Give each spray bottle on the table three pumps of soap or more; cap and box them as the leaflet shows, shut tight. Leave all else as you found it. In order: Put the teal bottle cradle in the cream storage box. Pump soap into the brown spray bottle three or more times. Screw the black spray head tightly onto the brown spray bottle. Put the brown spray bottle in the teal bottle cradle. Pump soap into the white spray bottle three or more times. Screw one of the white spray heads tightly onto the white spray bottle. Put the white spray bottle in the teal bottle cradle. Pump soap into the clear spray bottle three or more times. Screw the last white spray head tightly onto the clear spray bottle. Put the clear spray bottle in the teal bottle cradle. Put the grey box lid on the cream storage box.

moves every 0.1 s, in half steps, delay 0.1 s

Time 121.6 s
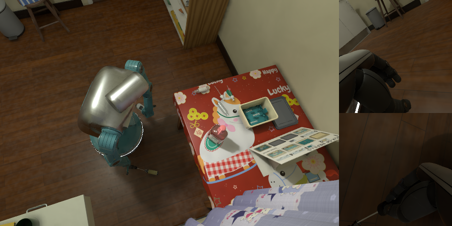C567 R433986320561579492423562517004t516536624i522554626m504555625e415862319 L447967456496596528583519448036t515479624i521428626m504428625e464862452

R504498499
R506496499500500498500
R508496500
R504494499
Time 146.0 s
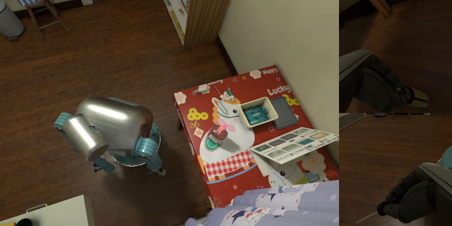C567 R363947322440577479483513598004t516536624i522554626m504555625e359861339 L493984308486599505406485530013t515470625i521444626m504442625e483862311

L500498500
L500496500i500505498
hold
L502496500
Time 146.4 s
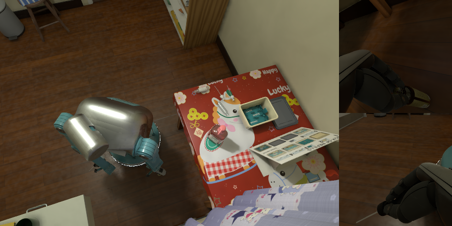C567 R363947322440577479483513598004t516536624i522554626m504555625e359861339 L493983308486599505406485530013t515470625i521443626m504441625e484862310

Lt502494498
L500498500
hold
hold
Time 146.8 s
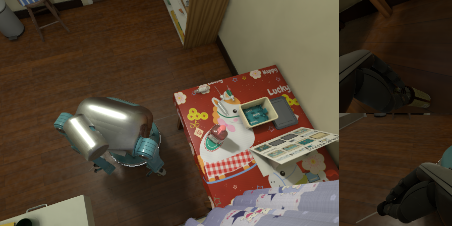C567 R363947322440577479483513598004t516536624i522554626m504555625e359861339 L493983308486599505406485530012t516470624i522444626m504442625e486862309

R475478497497484497500
R451456492494470493500
R441448494494464491500t501514495m500492496
R443448494492462491500t502516494i499490496 Lt500495499
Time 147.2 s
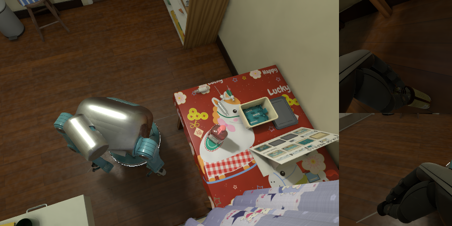C567 R359942321444578471473515595004t516536624i522554626m504556625e349861342 L493983308486599505406485530012t516469624i522443626m504442625e486862309

R446450495492462491500t502518493i499489495m501491495
R450452494492462491500t502518493i498488495
R454454496490462494500
R458456497489464494500
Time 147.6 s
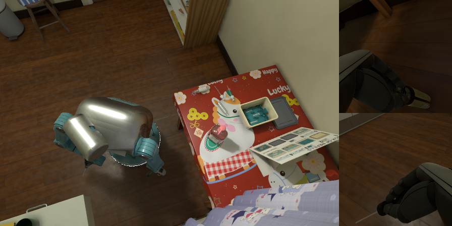C567 R348932319460579454450523583004t516536624i522554626m505555625e329855347 L493983308486599505406485530012t516470624i522444626m504442625e486862309

R462458496489464494500
R465460497489462496500t501516494i500489496
R469464498487462499500t500512496i500491497m500492496
R473466500487464499500
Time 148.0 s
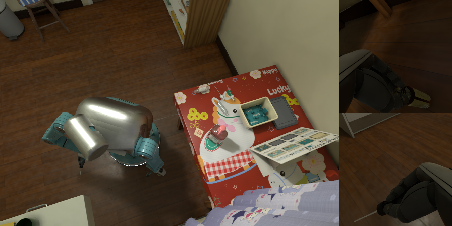C567 R340922318478576439430531565004t516536624i521555626m505556625e314845351 L493983308486599505406485530012t516470624i522444626m504442625e486862309

R477466499485464499500
R479466498485464499500t500513496
R482468500486464501500
R484470499484464501500
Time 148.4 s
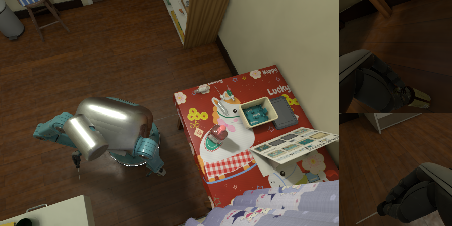C567 R336915317496570428417537541004t516536624i522554626m504555625e304836356 L493983308486599505406485530012t516470624i522444626m504442625e486862309

R485472499484464503500
R487472499485466505500
R489472498483466508500
R489472496484466510500
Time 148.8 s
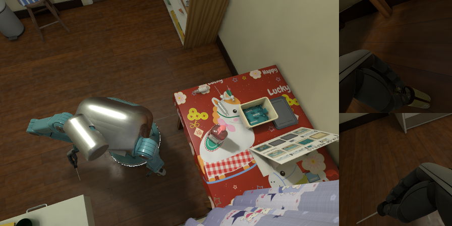C567 R334908316514562422409538514004t516536624i522554626m504555625e298827360 L493983308486599505406485530012t516470624i522444626m504442625e486862309

R489472494485466514500
R486470493485468516500
R484468491487468517500
R479466488488468519500
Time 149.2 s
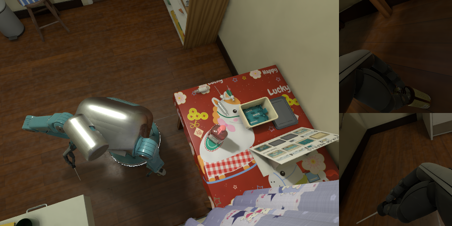C567 R332902315528555421405529487004t516536624i522554626m504555625e295820364 L493983308486599505406485530012t516470624i522444626m504442625e486862309

R474464485489470523500
R470460482491472524500
R462456477493474526500
R460456478495476526500
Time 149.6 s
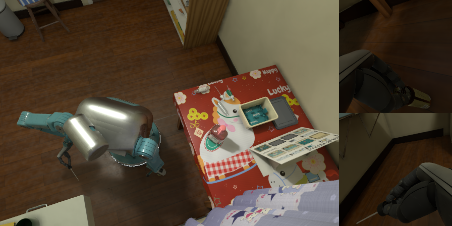C567 R327894312536554424407512464004t516536624i522554626m504555625e292812367 L493983308486599505406485530012t516470624i522444626m504442625e486862309

R472472485498486517500
hold
hold
R500500500498500500500
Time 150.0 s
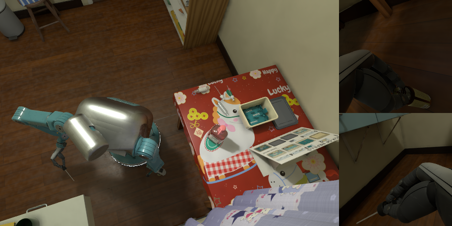C567 R322888309538558428411500454004t516536624i522554626m504555625e290804370 L493983308486599505406485530012t516470624i522444626m504442625e486862309

hold
hold
L500482500
L500462500
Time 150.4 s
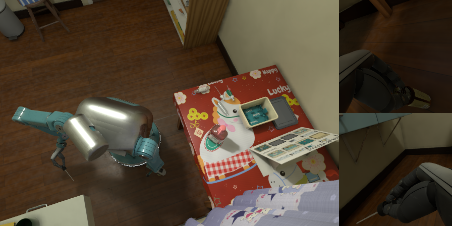C567 R322888309538557427411500454004t516536624i522554626m504555625e290804370 L493983308486599505406485530012t516470624i522444626m504442625e486862309

Rt499513495i499492497m500493496 L502442498500500498500m500502499
L500426500499500496500t501494499e560468436
L500414500499500494500t501493498i499506498m500503498e557464441
L502410500499500494500m500503499
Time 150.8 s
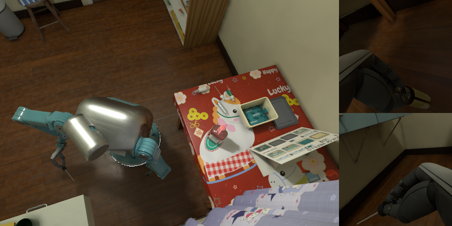C567 R322888309538557427411500454004t516536624i522554626m504555625e290804370 L493971308487599504406487530012t516470624i522444626m504442625e498857297

L500410500499500494500
L500416498499500494500m500502499
L500446498
hold
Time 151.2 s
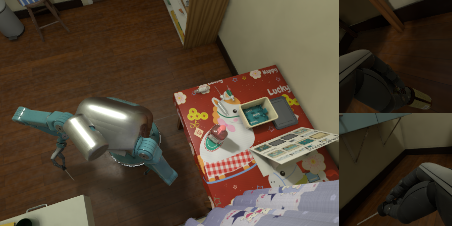C567 R322888309538557427411500454004t515536624i522554626m503555625e290804370 L493953308492600503405491530012t516470624i521444626m504442625e508849288

hold
L500500502
hold
R500496500 L500496500
